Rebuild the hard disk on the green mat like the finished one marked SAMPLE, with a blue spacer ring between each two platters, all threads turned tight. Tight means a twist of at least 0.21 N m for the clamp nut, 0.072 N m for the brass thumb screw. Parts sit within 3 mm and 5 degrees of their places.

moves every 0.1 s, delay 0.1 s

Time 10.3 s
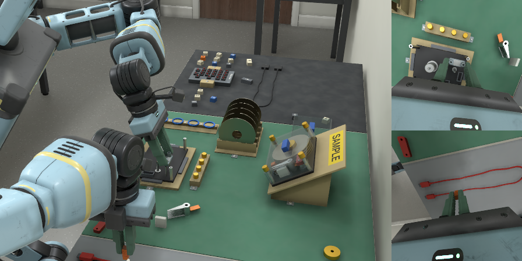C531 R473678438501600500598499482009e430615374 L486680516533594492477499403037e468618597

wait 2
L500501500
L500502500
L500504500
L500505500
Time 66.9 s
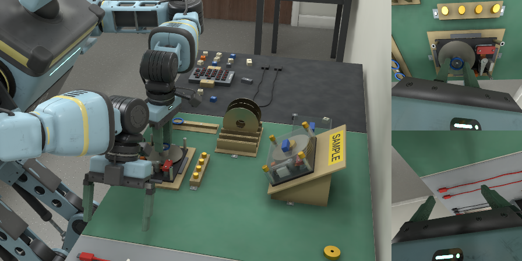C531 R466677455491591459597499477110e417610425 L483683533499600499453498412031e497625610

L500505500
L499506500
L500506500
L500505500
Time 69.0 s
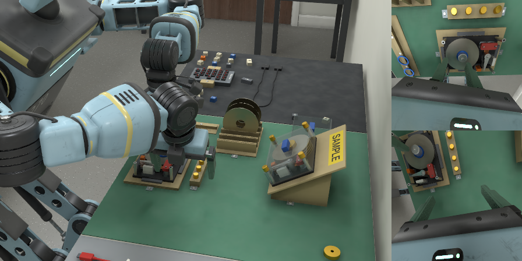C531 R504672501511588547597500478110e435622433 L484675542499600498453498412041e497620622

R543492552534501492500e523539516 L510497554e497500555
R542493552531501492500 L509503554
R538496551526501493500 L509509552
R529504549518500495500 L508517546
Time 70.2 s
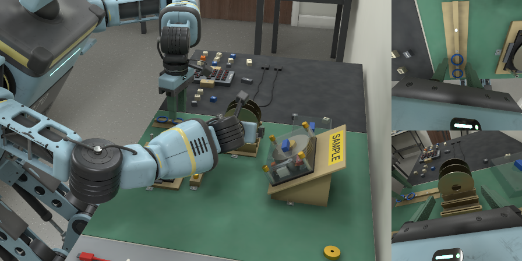C531 R532678553521542588597500477110e457649461 L491685579500600499453499412041e491628657

hold
R502504507 L500505500
R503507513 L500511499
R503508515 L500513499
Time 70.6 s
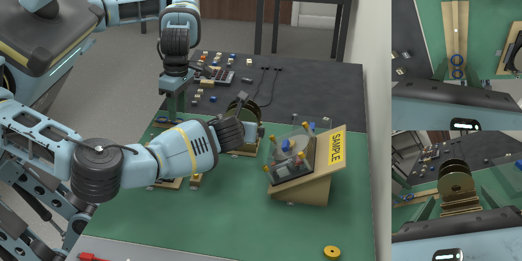C531 R533680556521542588597500477110e458650463 L490687579500600499453499412041e491629656

R503507513501500500500 L501511500
R502504508 L500506500
R501501502500500500500 L500502500
hold
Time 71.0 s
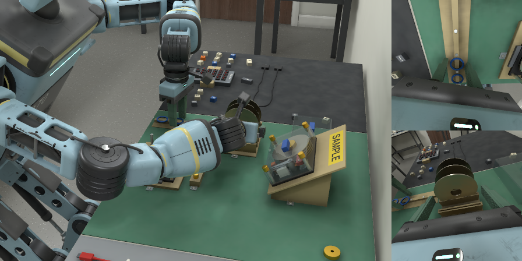C531 R534682560521542588597500477110e459651466 L491690579500600499453499412041e491631656

R500500500500500500460 L500500500500500500487
R500500501500500500460
R500500500500500500460
R500500500500500500490
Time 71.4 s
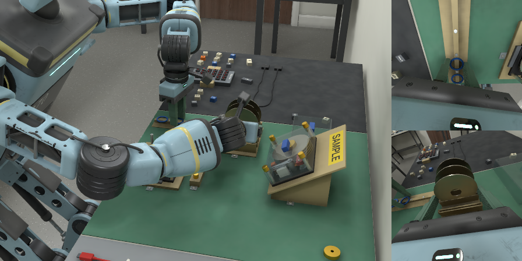C531 R534682560521542588597500477093e459651467 L491690579500600499453499412032e491631656

R500500500500500500490
R500500500500500500490 L500500500500500500496
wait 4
R500491500 L500488500500500500490e500490500
R500482500 L500477501
R499475500499500500500 L502473509
R496475499495500501500 L504476519
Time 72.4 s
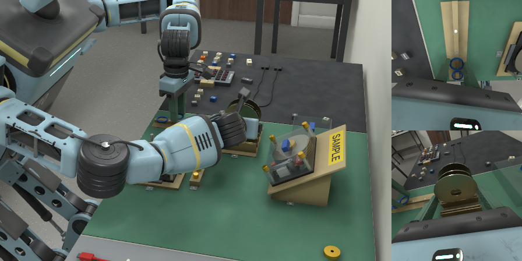C531 R534676560521542588597500477093e460647465 L491684579500600499453499412031e490626658

R484477493486499504500 L508484533
R468482486475499506500 L511493543
R456491480465500509500 L509498538
R451499476458500511500e496425510 L505500525
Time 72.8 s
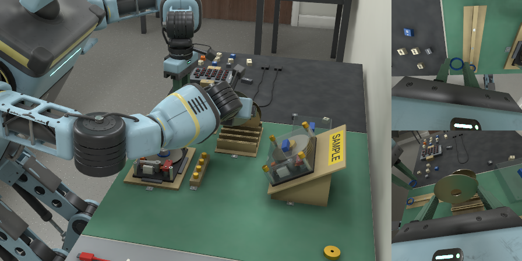C531 R524667555517565574597500478093e459621461 L495678594500600499453499412031e481625673

R450505473454500511500 L503500512
R451507471453500511500
R450509470453500512500
R450512471454500512500
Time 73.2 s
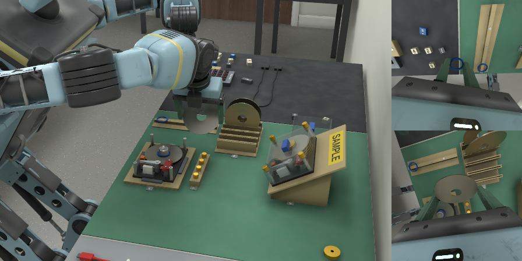C531 R502669543504599516597499477093e458596475 L496678599500600499453499412031e479626675

R455517475460500510500e504480551
R463520481469499508500e507497540
R478520489481499505500e511515520 L500500500
R491518496491500503500
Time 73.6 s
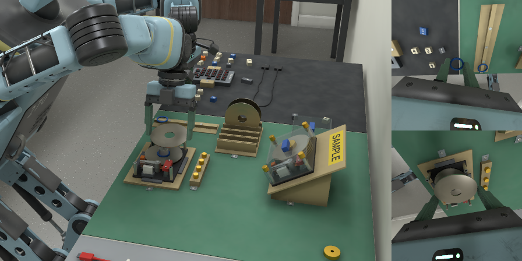C531 R485677533492593464597499477093e461594490 L496678599500600499453499412031e479626675

R498511499
hold
hold
hold
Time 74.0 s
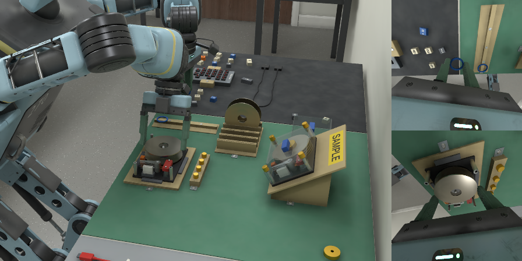C531 R484681533491591459597500477093e462597491 L496678599500600499453499412031e479626675

R500501500
R500502500
R499504500501500499500
R499505500
R500505500
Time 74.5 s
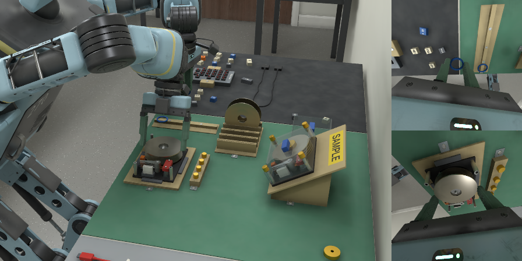C531 R484682533492591460597499477093e462597491 L496678599500600499453499412031e479626675

R501506500
R500506500
R500505500
R500505500
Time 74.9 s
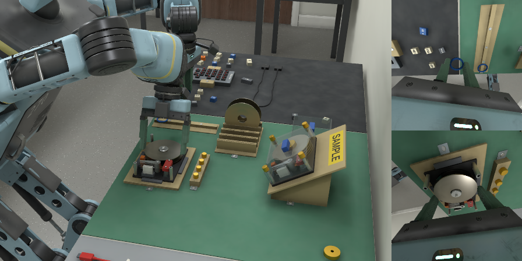C531 R484685533491591460597499477093e463599491 L496678599500600499453499412031e479626675

R500505500
R500503500
hold
hold
R500501500500500500517
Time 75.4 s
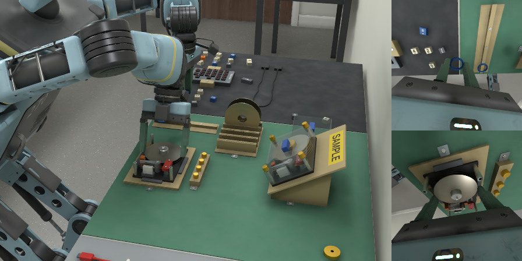C531 R484686533491591460597499477093e463599491 L496678599500600499453499412031e479626675

hold
hold
hold
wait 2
R500496500
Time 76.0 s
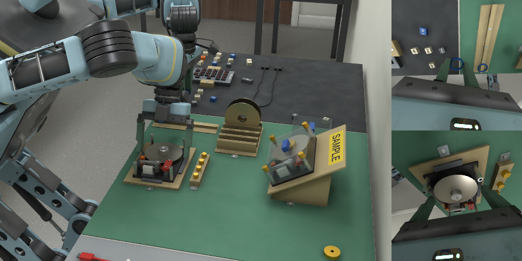C531 R484686533491591460597499477110e463600491 L496678599500600499453499412031e479626675

R500487500
R499480497
R498477492
R495479479 L499500494
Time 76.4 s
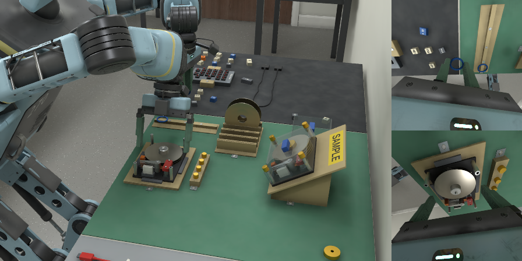C531 R483680532492591460597499477110e461595489 L496678599500600499453499412031e479626675

R491484463 L497499483e510495487
R488490450e484498450 L494497469
R487495445 L491495455
R487499444e478509446 L490495445
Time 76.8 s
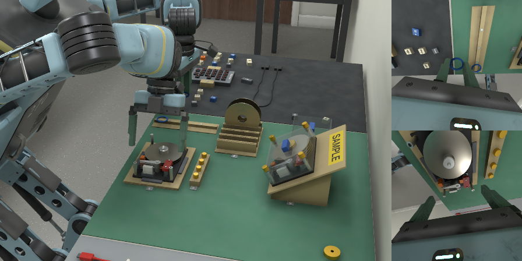C531 R479674514492591460597499477110e454593469 L494677589500600499453499412031e487623664

R486501443e474513446 L489495442
R486503444e470510451 L488495442
R486503445e467512455 L488495441
R486504445e463519454 L489497441
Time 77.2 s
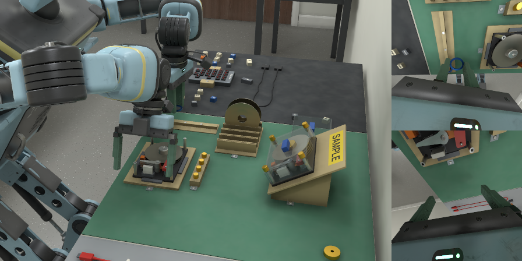C531 R474674489492591460597499477110e441598446 L489675563499600499453499412031e496621637

R486505444 L489500442
R487504447 L490505447
R488503452e461517471 L491512456
R491503462e468520477 L494516471
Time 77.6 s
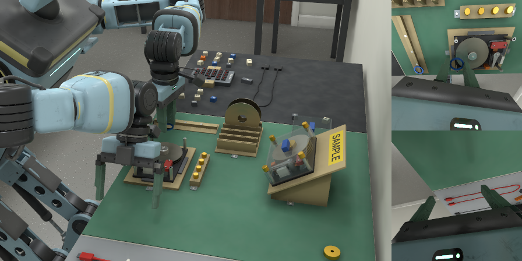C531 R468676465492591460597499477110e423606429 L484676539499600499453499412031e497622614

R494502473 L498518487
R497500485 L500514497
R499500495 L500506500
hold
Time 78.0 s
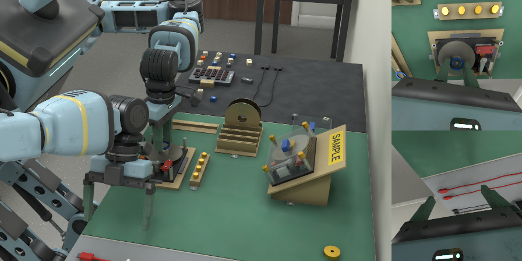C531 R466677455491591460597499477110e416610425 L483682533499600498453498412031e497625610

R500500500
hold
hold
L500502500
L501503500
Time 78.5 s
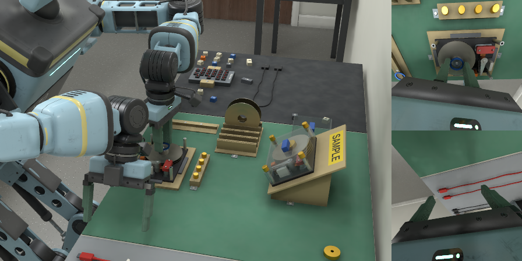C531 R466677455491591460597499477110e416610425 L483683533499600498453498412031e497625610

L500504500
L500504500
L500504500
L500504500
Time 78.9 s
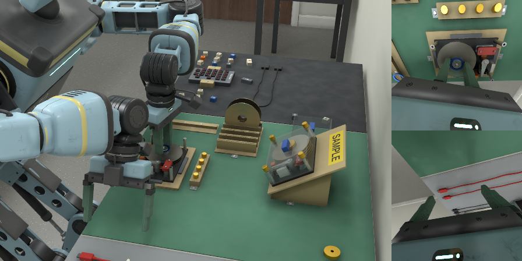C531 R466677455491591460597499477110e416610425 L483685533499600499453498412031e497626610

L500504500
L500504500
L500504500
L500504500
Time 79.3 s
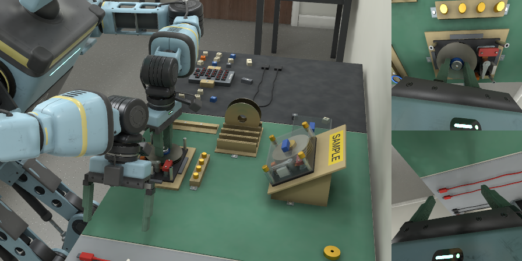C531 R466677455491591460597499477110e416610425 L483686533499600499453498412031e497627610

hold
hold
L500500500
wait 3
R508500511503499499500 L500501500500500500510
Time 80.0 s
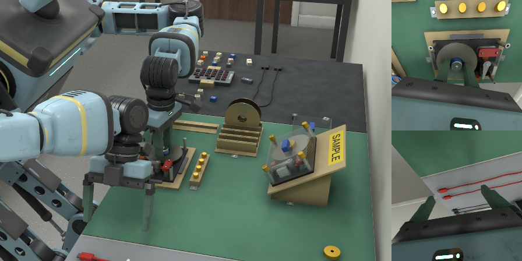C531 R466677455491591460597499477110e416610425 L483686533499600498453498412031e497627610

R518499523508499498500
R529498537514500497500 L500502500
R538497547521500495500e523498512 L500500500
R543497553527500494500 L500493500
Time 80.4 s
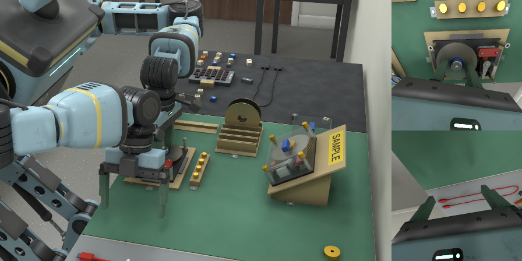C531 R477676470496598479597499478110e425609429 L483686533499600498453498412041e497627610

R545495556531500493500 L500484501
R545494557533500492500 L500476505
R544493556534500491500e515520505 L499474514
R545492557536500490500e516524506 L498478530
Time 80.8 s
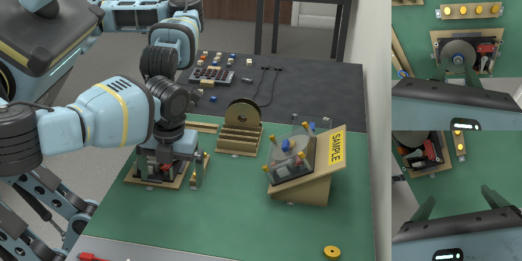C531 R497674495506596527597500478110e433616432 L483677536499600498453498412041e497622613

R545491557536500491500e517528508 L497484546
R544491556535501491500 L497492554
R544491556533501491500 L497498556
R542494555530500492500 L496505557
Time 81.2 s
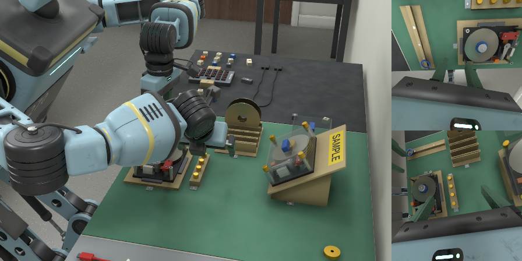C531 R516670520516569571597500478110e442630438 L481673558500600498453498412041e496621635

R539496554526500493500 L496511555
R532503552520501495500 L496518548
R524510550513501497500e523525534 L497523538
R517517548 L498522522e491508523
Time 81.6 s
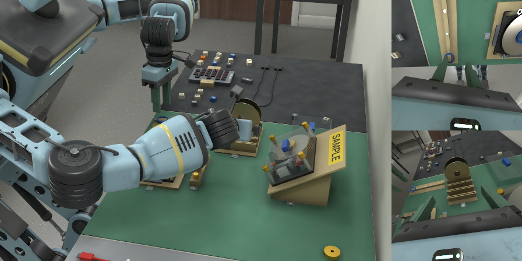C531 R529670543520544588597500478110e453645453 L480680579500600498453498412041e491626656

R513521546502500499500 L499517509e496506509
R509518537 L500510502
R505515524
R503505511
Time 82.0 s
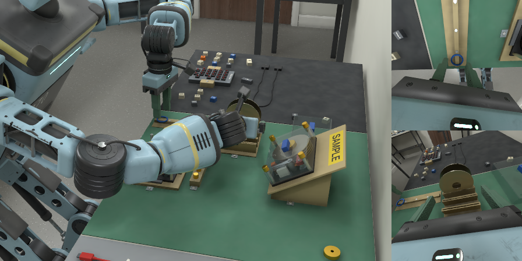C531 R534678559520542589598500478110e459649466 L480685581500600499453499412041e490628658

L500499500
hold
hold
R502504507 L500506500
R503507514500501500500 L500512500
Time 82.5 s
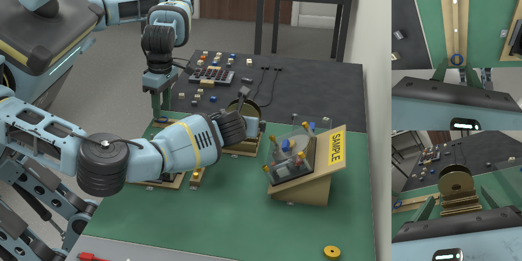C531 R534678560521542588597500478110e460649468 L480685581500600499453499412041e490628658

R503508516 L500513500
R504506513 L500511500
R502504508
L500502500
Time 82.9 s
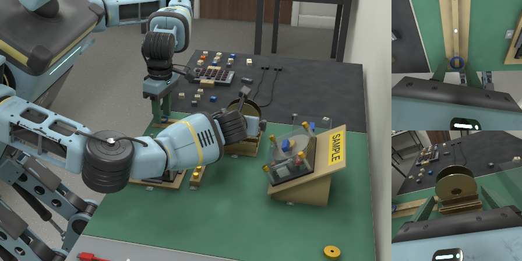C531 R535681566521542588597500477110e462651472 L480690581499600499453499412041e490631658

hold
R500500499500500500460 L500500500500500500487
R500500500500500500460
R500500500500500500460
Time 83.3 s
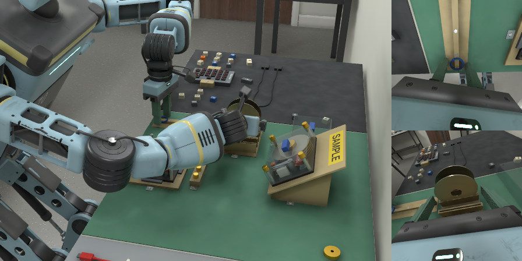C531 R535681567521542588597500477095e461651472 L480690581500600499453499412032e490631658

R500500500500500500490
R500500500500500500490
R500500500500500500490 L500500500500500500496
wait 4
R500491500 L500488500500500500490
R500481500 L501476501
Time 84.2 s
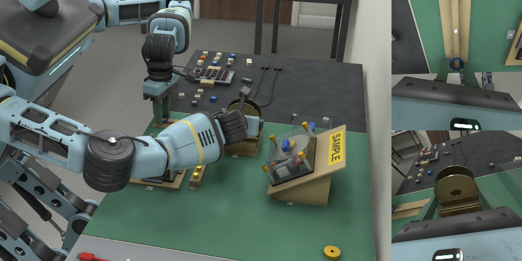C531 R535680567521542588597500477093e462650472 L480688581500600499453499412031e490630658

R499475499498500500500 L504473508
R496475498495500501500 L508476518
R483477490486500504500 L515484532
R467482482476499506500 L519493541e474497542
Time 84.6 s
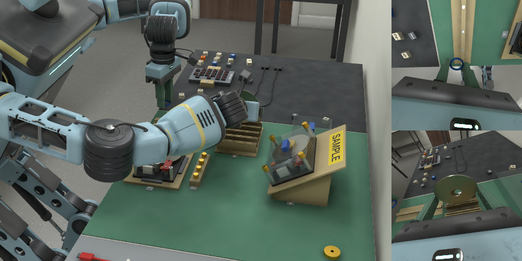C531 R532670565520551583597500477093e463637468 L484678589500600499453499412031e485626667

R455491474465499509500e495430489 L516499536e476498535
R448500469457500511500 L510500524
R449504465454500511500 L506500511
R450507464452500512500
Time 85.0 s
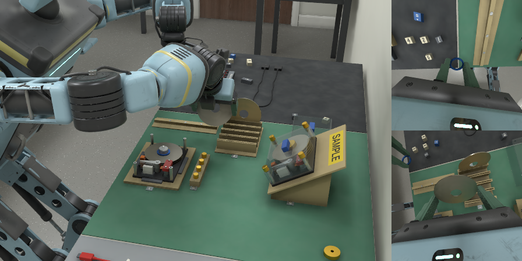C531 R511668552510591541597499477093e460607468 L489678601500600499453499412031e477626678

R448510464452500512500
R449511465454500511500e499465547
R454516469461500510500e501479544
R462520476470500508500
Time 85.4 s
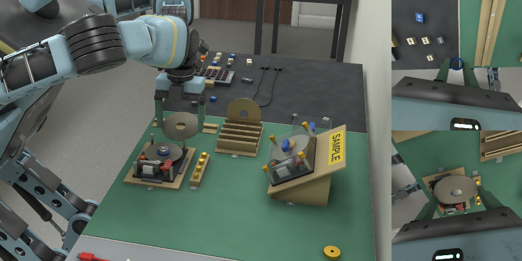C531 R490673537496597476597499477093e459592486 L489678601500600499453499412031e477626677

R477521485481499505500
R491517494491499503500
R497511499
hold
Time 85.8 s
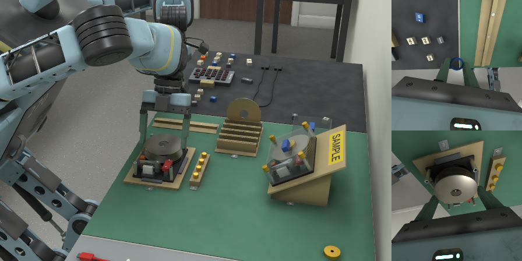C531 R484681533491591459597499478093e461594493 L489678601500600499453499412031e477626677

R500500501500500500500
hold
R500500500
R500501500
R500502499
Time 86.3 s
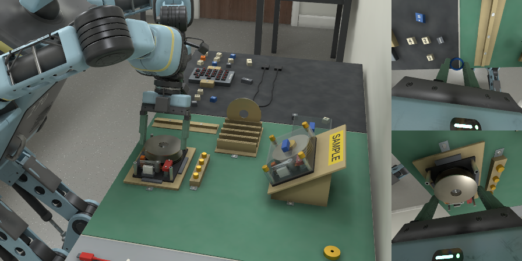C531 R484681533491591459597499478093e461594493 L489678601500600499453499412031e477626677

R500503500
R500504500
R500505500
R500505500
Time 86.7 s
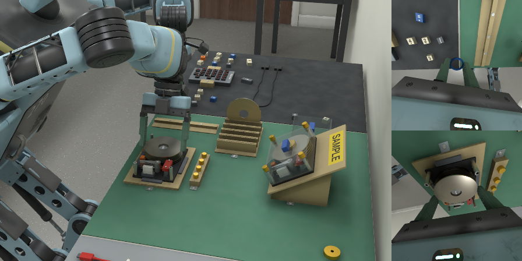C531 R484682533491591459597499478093e462595493 L489678601500600499453499412031e477626677

R500504500
R500504500
R500504500
R500504500
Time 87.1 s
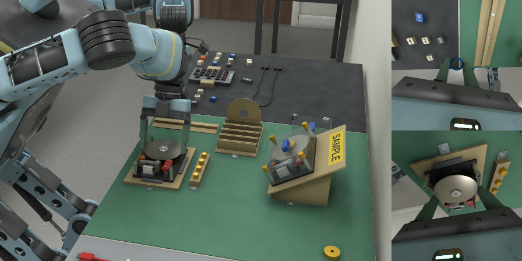C531 R484684533491591459597499478093e462596494 L489678601500600499453499412031e477626677

R500503500
hold
hold
R500500500
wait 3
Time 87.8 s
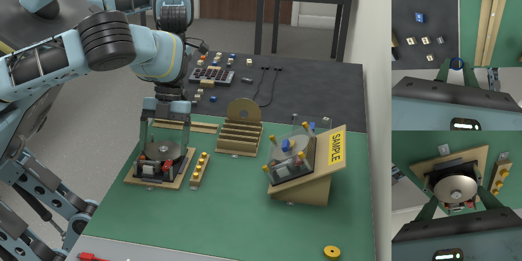C531 R484685533491591459597499478093e462597494 L489678601500600499453499412031e477626677

R500500500500500500517
hold
hold
hold
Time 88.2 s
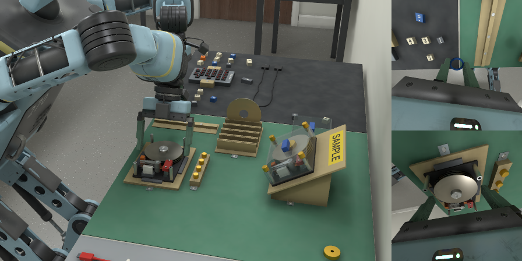C531 R484685533491591459597499478110e462597494 L489678601500600499453499412031e477626677

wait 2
R500497500
R500489500
R499482498
R498478493
R496478483e493493476 L499500496
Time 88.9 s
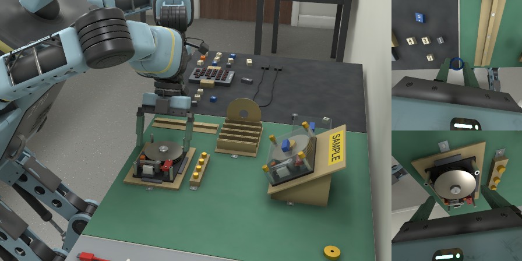C531 R484679532491591459597499478110e460593491 L489678601500600499453499412031e477626677

R492484466e490496461 L498499485
R489490451e486500449 L498498471
R487495445e483505445 L497496456
R486499444e478504447 L495494446
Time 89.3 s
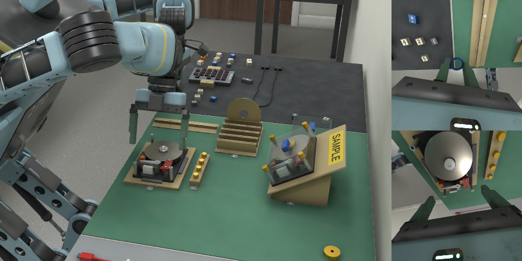C531 R480673515491591459597499478110e454593470 L488678592500600499453499412031e485624666

R486502444e475510447 L495494442
R486503444e472515447 L495494440
R487504445 L495495440
R487504444 L494497440
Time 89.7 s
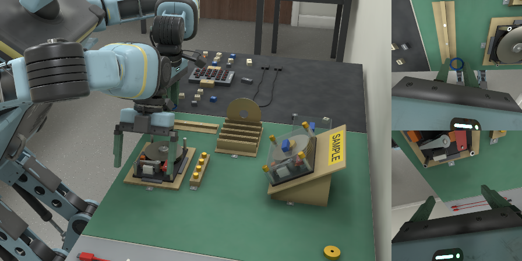C531 R474674491491591459597499478110e442598447 L486675565499600499453499412031e496622639

R486505445e461520457 L494500441
R486505447e459522460 L495504445
R488505450e460515469 L496510452
R490503459e466511478 L498515465
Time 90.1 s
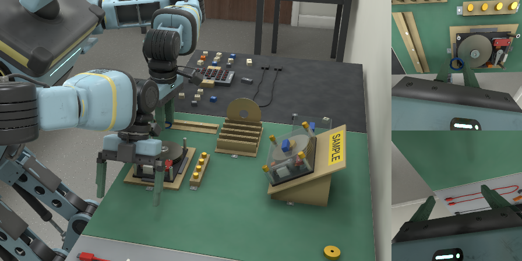C531 R469676466491591459597499478110e424605430 L483676540499600499453499412031e497622615

R493502471e475516483 L499518482
R496501483e485515489 L500516495
R498500493
hold
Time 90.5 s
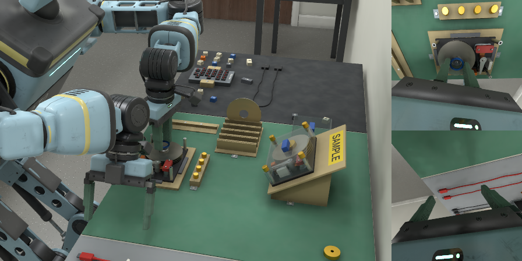C531 R466677455491591459597499478110e417610425 L483683533499600499453498412031e497625610

R500500500
hold
L501501500
L501502500
L500503500
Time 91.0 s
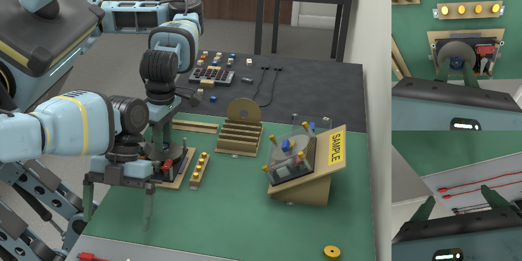C531 R466677455491591459597499478110e417610425 L483683533499600498453498412031e497626610

L500503500
L500504500
L500504500
L500504500
